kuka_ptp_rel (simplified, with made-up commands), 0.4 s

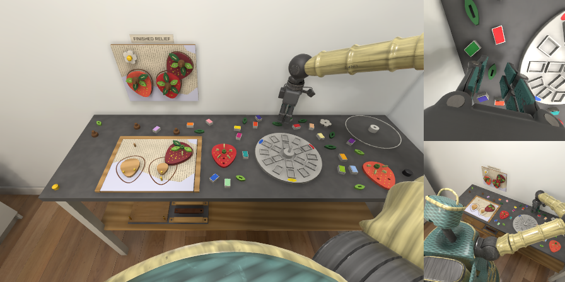R joints 150 64 9 103 109 64 -28, 643 -591 57, 0 0 -100, -71 70 0, 37. Torso joints 562. Base. Head -22 46. Camera 125 -31 611, 64 -26 -72, -37 -93 0

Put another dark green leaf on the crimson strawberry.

PTP_REL {A1 -0.84, A2 0.00, A3 0.25, A4 -0.03, A5 -0.20, A6 -0.55, A7 -0.35}
